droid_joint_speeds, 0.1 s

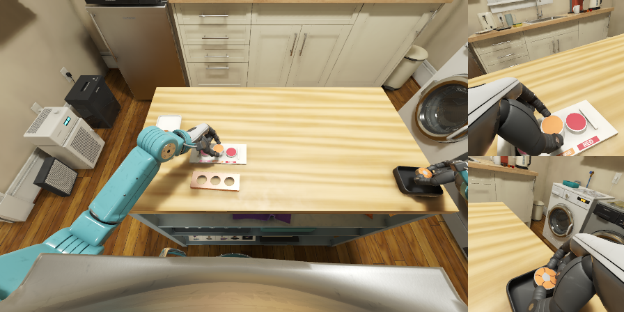R joints -34 61 21 105 30 -37 87, 401 -547 43, 40 27 -88, 56 -83 0, 19, tips 18 23 106, 17 70 108, 6 44 68. L joints 18 19 -28 107 25 -61 43, 478 69 38, 0 -52 -85, -100 1 0, 19, tips 15 -24 124, 15 -70 125, 6 -45 64. Torso joints 353. Camera 122 2 555, 53 2 -85, 3 -100 0

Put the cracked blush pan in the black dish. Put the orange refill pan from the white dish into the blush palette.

[0.05, -0.06, -0.13, -0.18, -0.04, 0.19, -0.06, 0.83, 0.000, 0.000, 0.000, 0.000, 0.000, 0.000, 0.000, 0.000, 0.000, -0.05, 0.01, 0.00, -0.10, 0.01, 0.13, -0.05, 0.96, 0.000, 0.000, 0.000, 0.000, 0.000, 0.000, 0.000, 0.000, 0.000, 0.000]
